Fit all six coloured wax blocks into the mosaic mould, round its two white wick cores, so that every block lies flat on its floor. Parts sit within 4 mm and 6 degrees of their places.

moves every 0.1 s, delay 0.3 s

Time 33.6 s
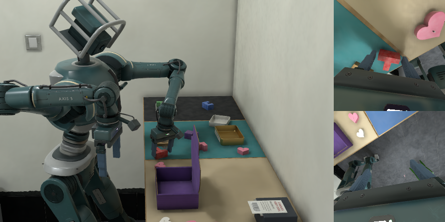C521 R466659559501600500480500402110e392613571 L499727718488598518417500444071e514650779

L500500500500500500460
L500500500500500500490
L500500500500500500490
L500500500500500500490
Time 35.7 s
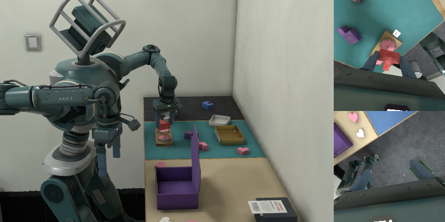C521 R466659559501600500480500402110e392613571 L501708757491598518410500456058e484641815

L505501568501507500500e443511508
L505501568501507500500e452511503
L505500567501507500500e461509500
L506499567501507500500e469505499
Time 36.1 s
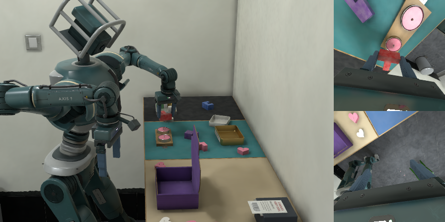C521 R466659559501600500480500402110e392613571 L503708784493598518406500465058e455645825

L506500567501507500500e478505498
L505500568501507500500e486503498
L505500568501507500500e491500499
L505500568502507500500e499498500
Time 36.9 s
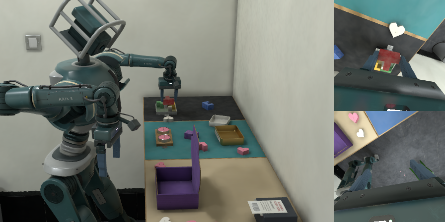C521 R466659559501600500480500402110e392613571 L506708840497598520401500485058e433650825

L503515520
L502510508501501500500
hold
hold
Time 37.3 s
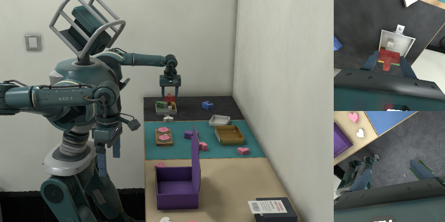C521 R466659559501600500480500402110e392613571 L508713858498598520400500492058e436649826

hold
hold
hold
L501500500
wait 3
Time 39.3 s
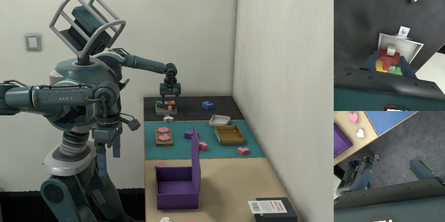C521 R466659559501600500480500402110e392613571 L508724859499598521400501492058e439649826

L500500499500501500510
L500500499500501500506
L500500500
hold
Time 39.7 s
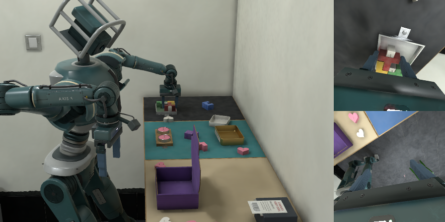C521 R466659559501600500480500402110e392613571 L508725859499598521400501492058e440649826

L500495501e499504500
L501485500e497503500
L501472500499499500500e495501500
L500460500e494499500
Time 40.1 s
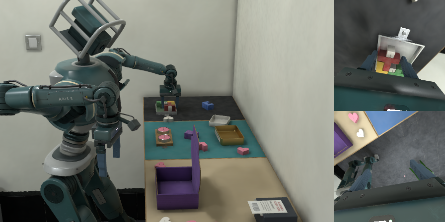C521 R466659559501600500480500402110e392613571 L508726859499598521400501493064e440649826

L499461499494500500500e497501500
L500474496485500500500e505501500
L500493496482500500500e509501500
L501508497488500500500
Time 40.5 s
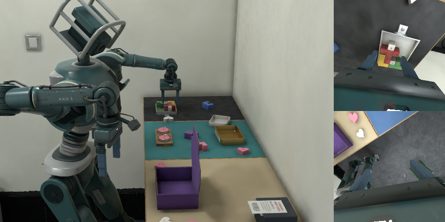C521 R466659559501600500480500402110e392613571 L508715859499598520400501492064e437649826

L500513498
L500508499499500500500
hold
hold
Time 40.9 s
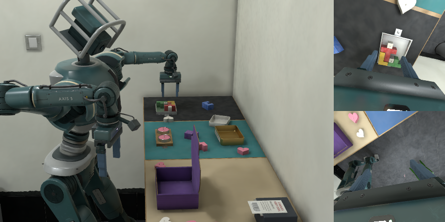C521 R466659559501600500480500402110e392613571 L508710858499600500400499493064e440650826

hold
B500501501
B499506503
B498513506
B496520510
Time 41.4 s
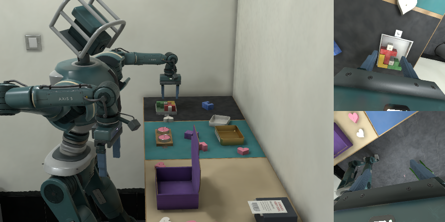C521 R466659559501600500480500402110e392613571 L508712857499600499400499493064e440650826

B495526513
B493530515
B493533517
B492535518
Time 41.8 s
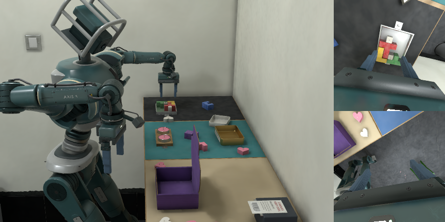C521 R469659566501600500482500402110e394613575 L505712865499600500400499490064e438650831

B493536518
B493535518
B493532517
B494529515
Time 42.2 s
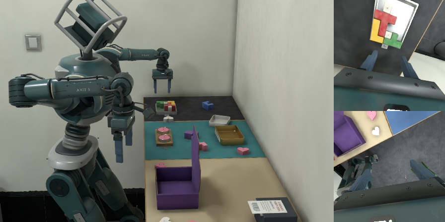C521 R475659583501600500487500401110e400613588 L496712883500600500401499485064e431650845

B495524512
B496518509
B498511505
hold
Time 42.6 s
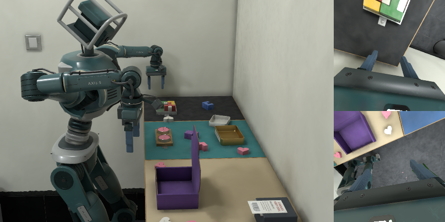C521 R480659599501600500492500400110e405613601 L487712900500600499402500481064e424650860

hold
hold
hold
hold
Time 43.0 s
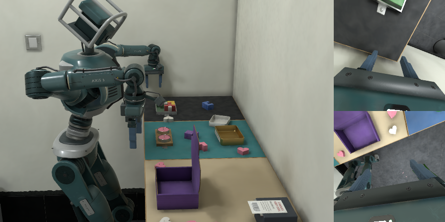C521 R481659604501600500493500400110e407613606 L484712905500600499402499480064e421650865

hold
hold
L506492497500496500500
L514484494501489499500
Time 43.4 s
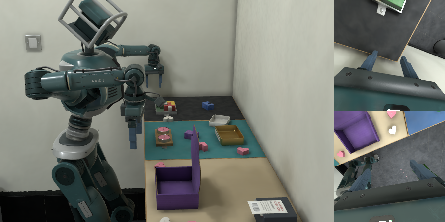C521 R481659604501600500493500400110e407613606 L484712905500600499402499480064e421650865

L531484486501478497500
L545489479502467496503
L556494474501459496500
L560498473501455495500
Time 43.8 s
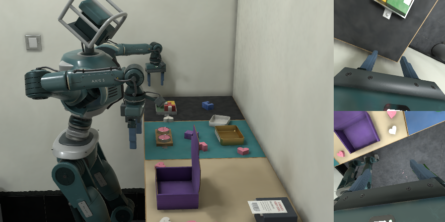C521 R481659604501600500493500400110e407613606 L488708903501600500405501469064e422649865

L562500472500454494500
L562500472500454493503
L563500472499454492500
L562500472498453492500
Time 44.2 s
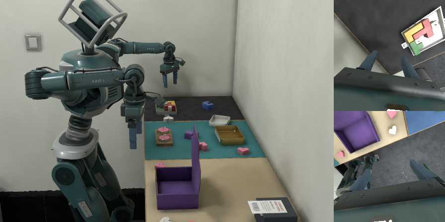C521 R481659604501600500493500400110e407613606 L512706893506600504438507422067e435646866

Re500500500 L562501472497453492500e551491485
L560505473497455492503e551492480
L552515477497462492500
L539527482497471493500
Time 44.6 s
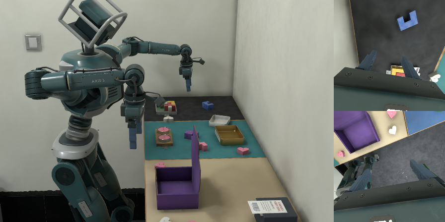C521 R481659604501600500493500400110e407613606 L538706881512599507500507400070e455643864

L523529490498482496500
L510524496499492498500
L502514499500498499500
hold
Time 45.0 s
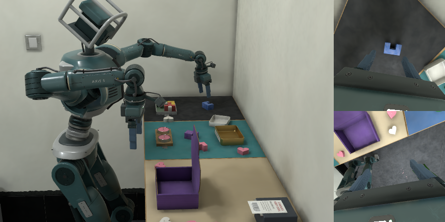C521 R481659604501600500493500400110e407613606 L557713872517598510548501412073e474642856

L499500501
hold
hold
hold
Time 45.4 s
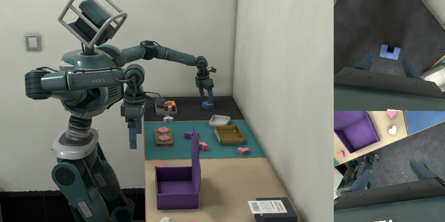C521 R481659604501600500493500400110e407613606 L559718872518598510551500414073e477645853

hold
L499500500
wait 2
L500500500
hold
L502503500
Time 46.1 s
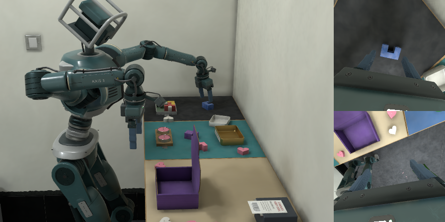C521 R481659604501600500493500400110e407613606 L558718872518598511551500414073e477645854

L505508500
L506512500500501500500
L503513500
L501513500
L499512500
L500509500
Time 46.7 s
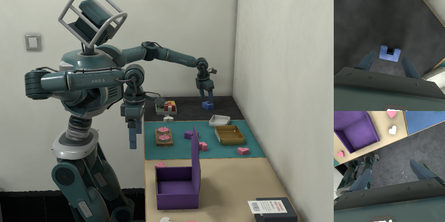C521 R481659604501600500493500400110e407613606 L560721872518598510550500414073e479646852

hold
hold
hold
L500500500500500500460
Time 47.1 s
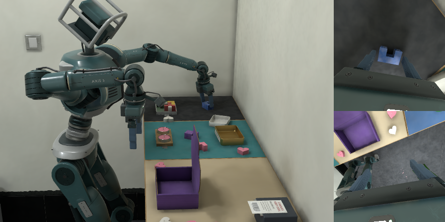C521 R481659604501600500493500400110e407613606 L560726872518598510550500414073e480648851

L500500500500500500460
L500500500500500500460
L500500500500500500460
L500500500500500500490
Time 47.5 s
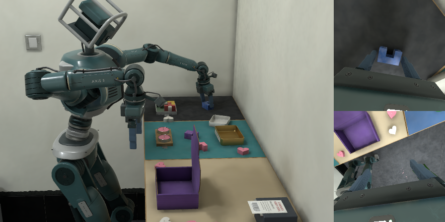C521 R481659604501600500493500400110e407613606 L560726872518598510550500414065e480648851

L500500500500500500490
L500500500500500501490
hold
L500500500500500500500
hold
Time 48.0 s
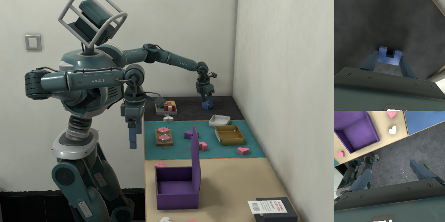C521 R481659604501600500493500400110e407613606 L560726872518598510550500414058e480648851

hold
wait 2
L500490500
L499479499500499500500
L492466497500495500500
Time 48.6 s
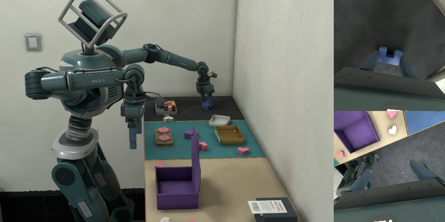C521 R481659604501600500493500400110e407613606 L560726872518598510550500413058e480649851

L482461494499489501500
L465467488498479501500
L451478481498470501500
L442490478499465502500
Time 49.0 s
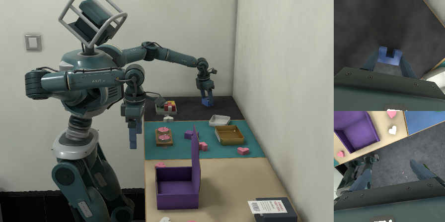C521 R481659604501600500493500400110e407613606 L559719871517598511553500415058e477645853

L440497477499463502500
L440501478499462501500
L440502478500463500500
L445506480501466500500
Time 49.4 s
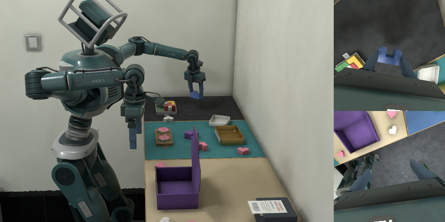C521 R481659604501600500493500400110e407613606 L541708865511598514580499440058e460642862

L454510483502472500500
L469514488501481501500
L483515493500489501500
L493511497
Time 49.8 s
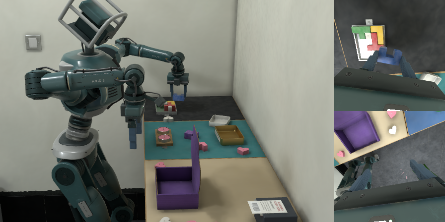C521 R481659604501600500493500400110e407613606 L517709855503598518599499488058e443645866

hold
hold
hold
L500504500
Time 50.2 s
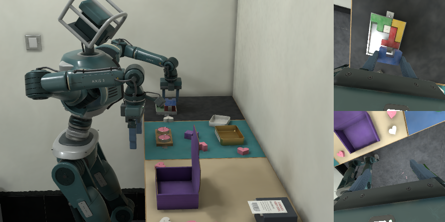C521 R481659604501600500493500400110e407613606 L508714852499598520600500507058e439646866

L500508500501500500500
L500510500
L500508500
L500508500
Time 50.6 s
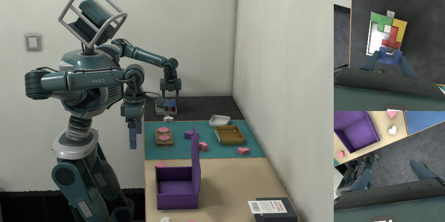C521 R481659604501600500493500400110e407613606 L508716852499598520600500507058e439646866

L500509500
L500511500
L500513500
L500512500
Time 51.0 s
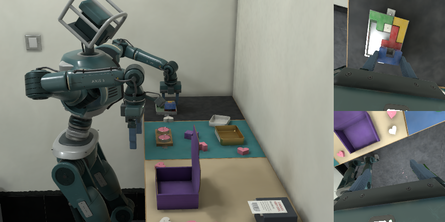C521 R481659604501600500493500400110e407613606 L508719852499598520600500507058e440646866

L500510500
L500505500
L500502500
hold
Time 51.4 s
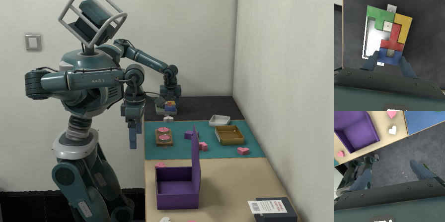C521 R481659604501600500493500400110e407613606 L508724852499598520600500507058e442646866

hold
L500501500500500500510
L500501500500500500506
hold
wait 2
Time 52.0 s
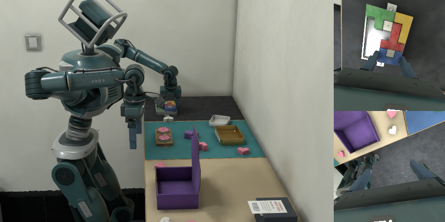C521 R481659604501600500493500400110e407613606 L508725852499598520600500507061e442646866

hold
L500487500
L500474499500501500500
L502461494500508502500
L504457487499517504500
L509466476498530506500
